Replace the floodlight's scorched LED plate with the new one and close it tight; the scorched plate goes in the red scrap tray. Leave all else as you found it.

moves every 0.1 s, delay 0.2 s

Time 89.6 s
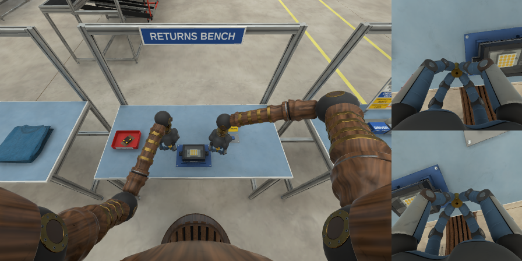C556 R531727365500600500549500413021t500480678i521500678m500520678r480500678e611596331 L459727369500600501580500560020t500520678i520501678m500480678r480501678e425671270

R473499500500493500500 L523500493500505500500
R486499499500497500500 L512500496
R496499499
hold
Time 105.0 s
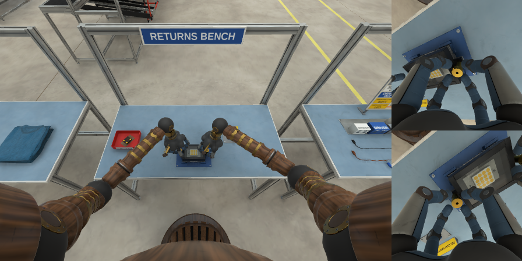C556 R517735366483599501468494595036t500472679i528500679m500528679r472500679e602651293 L472735366518598500413516453036t500528679i528500679m500472679r472500679e403663278

R499499499509448501500e510473525 L501500499491447500500e523508491
R500499499508449501500 L500500499492448500500
R500498499508450500500t500501500 L499499499492450501500t500499500i499500500r501500500
R500498499508452500500t500502499i498500499m500498499r502500499 L500499498491451501500t500498499i497500499m500503499r503500499
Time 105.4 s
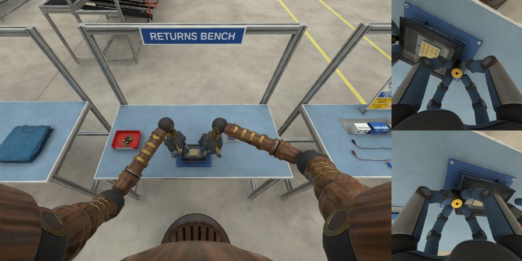C556 R517735366483599500410484540036t500472679i528500679m500528679r472500679e609639304 L472734366518598500475504403036t500528679i528500679m500472679r472500679e414668272

R500499499508453500500t500505498i493500497m500493497r507500497e502475522 L500499499492451500500t500495498i492500497m500507497r508500497e511502499
R499499499508453500500t500501499i498500499m500498499r502500499 L500500499492452500500t500498499i497500499m500502499r503500499
R499499499508453500500t500503498i496500498m500496498r504500498 L499500499492452500500t500496499i495500498m500505498r505500498
R500499498508453500500t500501501i501500502m500501502r499500502 L500499498492453500500t500497499i495500498m500505498r505500498
